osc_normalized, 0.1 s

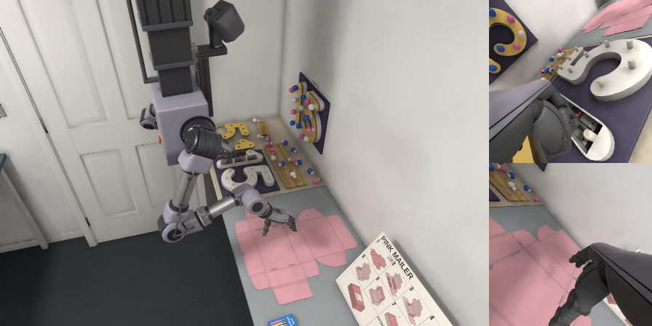R 296 -303 965, 1 -11 -99, 100 8 0, 96, tips 15 -12 123, 26 105 124, 5 106 125, -16 106 122, -40 102 103. L 269 356 839, 1 -1 -100, -88 48 -1, 0, tips 21 -44 81, 20 -40 121, 5 -43 75, -11 -40 66, -27 -37 59. Base. Camera -111 -1155 2082, 23 74 -63, 95 -31 -2

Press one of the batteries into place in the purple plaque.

[0.000, 0.000, 0.000, 0.000, 0.000, 0.000, -1.00, 0.000, 0.000, 0.000, 0.000, 0.000, 0.000, 0.000, 0.000, 0.000, 0.000, 0.000, 0.000, 0.000, 0.000, 0.000, 0.000, -0.001, -0.006, 0.000, 0.000, 0.000, 1.00, 0.000, 0.000, 0.000, 0.002, -0.011, 0.001, 0.000, 0.000, 0.000, 0.000, 0.000, 0.000, 0.000, 0.000, 0.000, 0.000, 0.000, 0.000]
